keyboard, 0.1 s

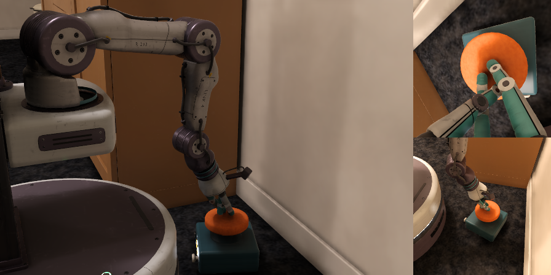R 57 604 1118, 39 87 30, -53 48 -70, 24, tips 0 28 109, 12 7 131, -11 7 130. Camera 759, 0 35 94, 100 -1 0

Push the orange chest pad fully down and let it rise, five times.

> f4
